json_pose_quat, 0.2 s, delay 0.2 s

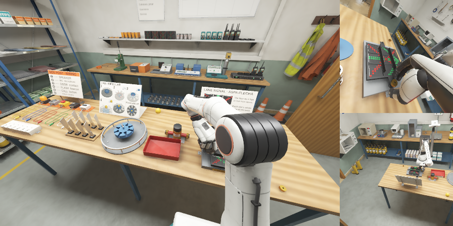R 506 63 75, -4 -3 -100, -63 -77 5, 40, tips 21 36 176, 33 98 178, 9 97 178, -14 57 88, -31 57 78. Base. Camera 27 177 655, 79 18 -59, 23 -97 0
{"arm": {"position": [0.506, 0.063, 0.075], "rotation": [0.022, 0.942, -0.335, -0.012], "gripper": 0.040, "thumb": [0.021, 0.036, 0.176], "index": [0.033, 0.098, 0.178], "middle": [0.009, 0.097, 0.178], "ring": [-0.014, 0.057, 0.088], "little": [-0.031, 0.057, 0.078]}, "base": [0.000, 0.000, 0.000]}

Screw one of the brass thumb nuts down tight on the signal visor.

{"arm": {"position": [0.505, 0.063, 0.076], "rotation": [0.030, 0.992, 0.121, -0.001], "index": [0.033, 0.097, 0.178], "ring": [-0.014, 0.058, 0.093], "little": [-0.030, 0.055, 0.084]}}
